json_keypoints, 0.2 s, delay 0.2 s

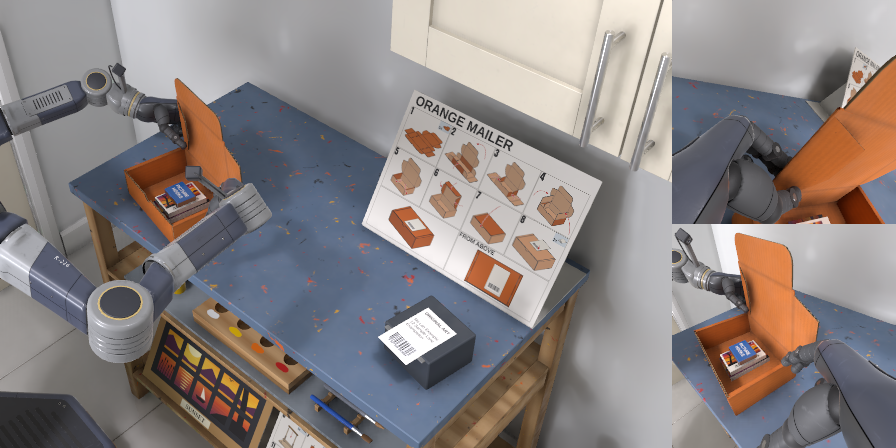R 499 -237 911, -26 53 -81, 87 49 4, 94, tips 15 -8 124, 24 101 126, 6 101 125, -10 41 66, -22 39 60. L 629 17 879, -11 -91 -41, -99 13 0, 7, tips 15 -28 124, 24 -49 125, 6 -50 126, -10 -41 65, -21 -40 58. Base. Camera -169 -1323 2039, 50 54 -68, 74 -67 0
{"right": {"points": [529.5, -301.2, 1007.7, 448.8, -265.1, 908.4, 548.5, -209.5, 913.4], "thumb": [15.2, -8.0, 124.3], "index": [24.0, 101.3, 125.5], "middle": [6.0, 101.1, 125.3], "ring": [-10.1, 40.6, 65.7], "little": [-21.8, 39.0, 59.7]}, "left": {"points": [642.5, 125.4, 928.3, 615.7, 18.4, 879.3, 642.2, 15.1, 879.4], "thumb": [14.5, -27.7, 124.2], "index": [23.7, -49.3, 125.4], "middle": [5.9, -49.6, 126.0], "ring": [-9.9, -40.5, 64.5], "little": [-21.4, -39.6, 58.1]}, "base": [0.0, 0.0, 0.000]}

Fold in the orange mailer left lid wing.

{"right": {"points": [534.4, -345.3, 988.1, 456.6, -276.0, 905.7, 566.1, -244.4, 907.7], "thumb": [15.2, -8.1, 124.6], "middle": [6.0, 100.9, 125.3], "ring": [-10.1, 40.6, 65.8], "little": [-21.5, 39.0, 59.7]}, "left": {"points": [642.5, 125.3, 928.2, 619.1, 17.8, 879.2, 638.9, 15.3, 879.3], "thumb": [14.5, -32.5, 123.3], "index": [23.5, -48.0, 124.6], "middle": [5.9, -47.6, 123.9], "ring": [-9.9, -40.5, 63.5], "little": [-20.6, -39.7, 57.4]}, "base": [0.1, -0.2, 0.000]}
